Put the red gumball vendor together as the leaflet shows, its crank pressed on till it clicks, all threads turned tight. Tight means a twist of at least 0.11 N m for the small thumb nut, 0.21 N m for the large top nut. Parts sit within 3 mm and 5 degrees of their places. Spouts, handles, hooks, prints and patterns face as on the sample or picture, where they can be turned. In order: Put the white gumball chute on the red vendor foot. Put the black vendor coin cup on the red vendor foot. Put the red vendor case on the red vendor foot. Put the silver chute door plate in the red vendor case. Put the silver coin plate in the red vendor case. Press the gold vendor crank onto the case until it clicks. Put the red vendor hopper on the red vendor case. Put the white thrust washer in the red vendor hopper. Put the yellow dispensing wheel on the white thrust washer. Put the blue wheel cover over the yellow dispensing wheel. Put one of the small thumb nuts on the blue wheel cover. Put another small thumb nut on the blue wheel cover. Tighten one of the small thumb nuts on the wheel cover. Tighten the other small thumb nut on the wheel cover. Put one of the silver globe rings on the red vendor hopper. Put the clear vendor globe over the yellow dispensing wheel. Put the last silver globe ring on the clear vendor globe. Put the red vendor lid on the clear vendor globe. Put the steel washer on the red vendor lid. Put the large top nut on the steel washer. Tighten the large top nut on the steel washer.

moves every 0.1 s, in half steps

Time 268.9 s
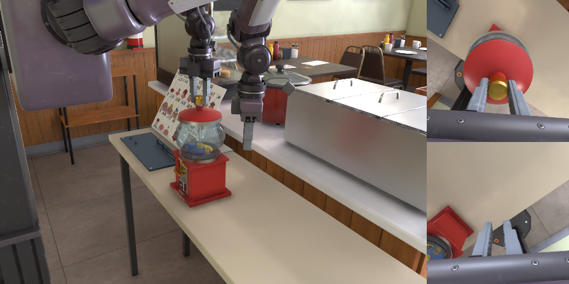C522 R526585457498600497500497400016e528482393 L494573510500600500584500446029e438463543

L500500500500612500500
L500500500500614498500e504504499
L500500500500614498500
L500500498500612498500e502506501
L500500498500612498500e503510505
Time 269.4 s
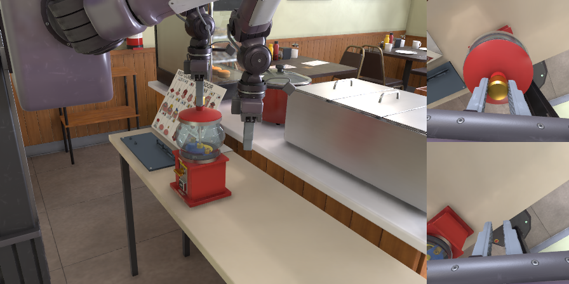C522 R526585457498600497500497400016e528482393 L494573510500600500492500400029e438462543

L500500498500614498500e503506503
L500500498500614498500e502504501
L500500498500612498500e502504500
L500500498500612498500e502502500
L500500498500614498500e504502499
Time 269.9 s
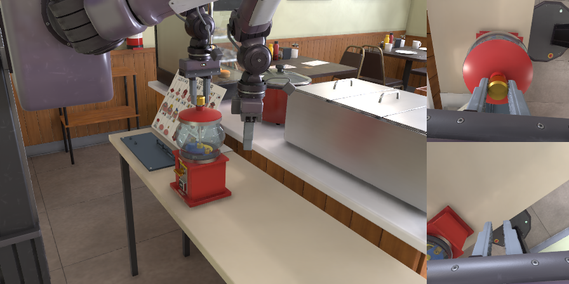C522 R526585457498600497500497400016e528482393 L494573510500600500408500460029e438462543

L500500498500614500500e503508505
L500500498498612500510
L500500498498612500509
L500500498500596498500
L500500498500516500500
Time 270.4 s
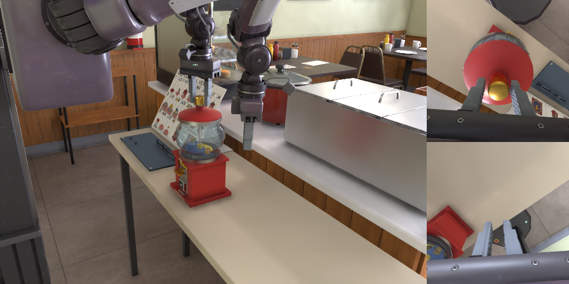C522 R526585457498600497500497400016e528482393 L494573510500600500413500549039e438460541

L498500500500430500500
L496498501500390500500
L494498501500382500500
L496498501500382500500
L498500499500382500500
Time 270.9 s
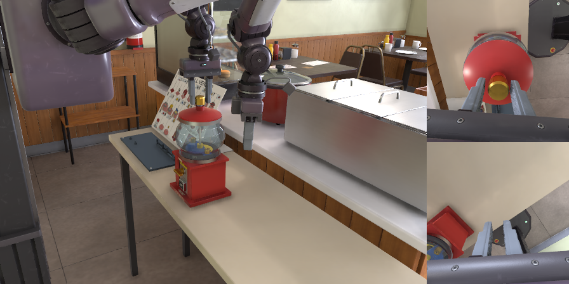C522 R526585457498600497500497400016e528482393 L494573510500600499413500451038e438467547

L498500499500382500500e505524513
L498498499500382500500
L498498499500384500500
L498500500500384500500
L498500500500382500500e504524509
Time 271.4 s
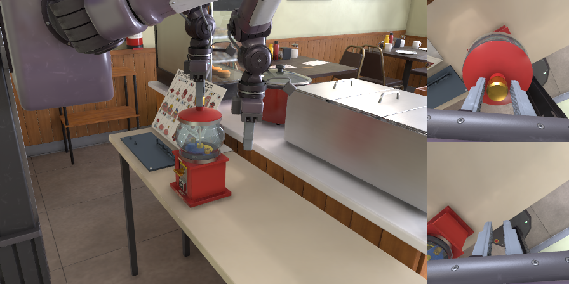C522 R526585457498600497500497400016e528482393 L494573510500600500507500400038e439474551

L496498501500382500500
L496498499500384500500
L498500499500384500500e504522507
L498500499500382500500e505502497
L498498499500382500500e503500497
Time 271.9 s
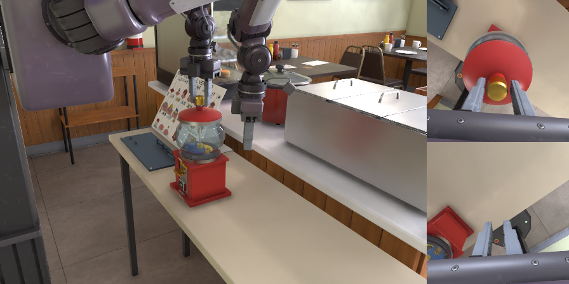C522 R526585457498600497500497400016e528482393 L494573510500600500593500463038e439478553

L498498499500382500500e503496497
L498500500500382500500e503498497
L498498500500384500500
L496500499498384500500e502502500
L496498499498382500500
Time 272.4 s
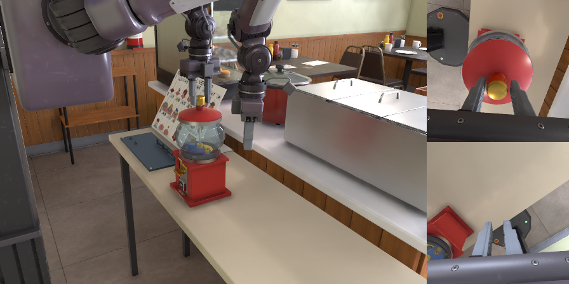C522 R526585457498600497500497400016e528482393 L494573510500600500574500567038e439479553

L496498499500382500462e503494495
L498500500500382500500e503496495
L498498499500392500500
L498498499500432500500
hold
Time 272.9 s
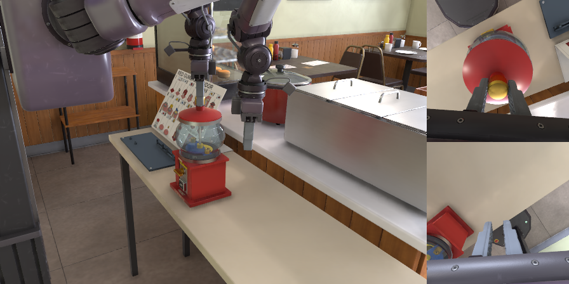C522 R526585457498600497500497400016e528482393 L494573510500600500497500600029e439480554

hold
hold
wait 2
L498500499500550500500e504490493
L498500499500600500500
L498500499500616500500e501478489
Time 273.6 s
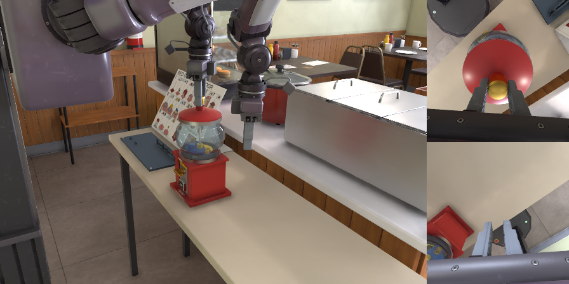C522 R526585457498600497500497400016e528482393 L494573510500600500533500594029e439478553

L498500499500616500500
L498500500500616500500e502476485
L498500500500618500500
L498500500500618500500
L498500500500616500500e504476483
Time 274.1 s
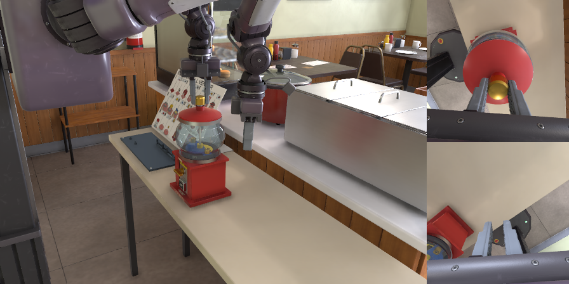C522 R526585457498600497500497400016e528482393 L494573510500600500599500511029e438471549

L498500500500618500500
L500500500500618500500
L500500500500616500500e503474479
L500500500500616498500
L500500500500618498500e503488487
